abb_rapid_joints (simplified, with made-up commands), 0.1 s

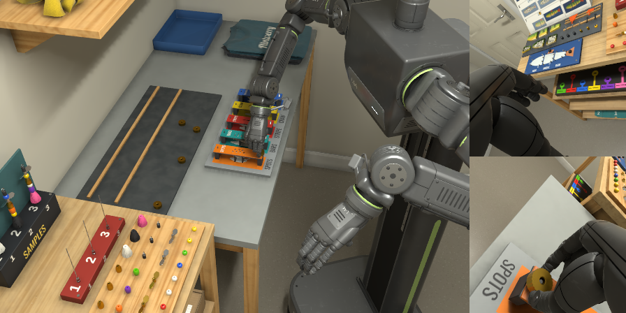R joints 4 74 -52 117 65 -24 -25, 309 -251 884, -1 -2 -100, 51 86 -2, 10, tips 12 23 104, 13 54 105, 6 37 57, -8 34 51, -18 33 46. L joints 116 104 -101 136 -109 77 -137, 381 390 1206, 0 0 -100, -99 -17 0, 81, tips 13 10 103, 18 -89 104, 3 -90 105, -11 -90 102, -24 -88 86. Torso joints 873. Base. Camera 669 915 1963, -17 -72 -67, -97 25 -2
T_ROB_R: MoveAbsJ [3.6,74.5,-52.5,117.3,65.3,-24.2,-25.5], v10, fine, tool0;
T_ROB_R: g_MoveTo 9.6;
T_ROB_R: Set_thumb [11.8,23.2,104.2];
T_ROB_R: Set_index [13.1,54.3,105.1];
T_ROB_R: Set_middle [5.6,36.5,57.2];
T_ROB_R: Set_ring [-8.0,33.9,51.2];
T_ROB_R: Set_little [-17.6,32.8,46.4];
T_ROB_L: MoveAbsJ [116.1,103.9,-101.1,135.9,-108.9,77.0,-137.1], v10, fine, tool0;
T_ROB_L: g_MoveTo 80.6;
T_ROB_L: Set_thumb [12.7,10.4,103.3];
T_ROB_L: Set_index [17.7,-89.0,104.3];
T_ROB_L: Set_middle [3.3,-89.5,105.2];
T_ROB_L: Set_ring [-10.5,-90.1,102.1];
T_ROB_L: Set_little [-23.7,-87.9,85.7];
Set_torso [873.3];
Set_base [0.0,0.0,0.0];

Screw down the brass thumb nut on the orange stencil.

T_ROB_R: MoveAbsJ [-22.9,65.5,-26.5,123.7,24.7,-31.3,22.4], v1500, fine, tool0;
T_ROB_R: g_MoveTo 0.0;
T_ROB_R: Set_thumb [14.3,36.6,100.0];
T_ROB_R: Set_index [14.4,40.2,100.1];
T_ROB_R: Set_middle [5.6,36.5,54.2];
T_ROB_R: Set_ring [-8.0,33.9,49.2];
T_ROB_R: Set_little [-17.6,33.8,44.4];
T_ROB_L: MoveAbsJ [116.1,104.1,-101.0,135.8,-108.9,76.9,-137.4], v20, fine, tool0;
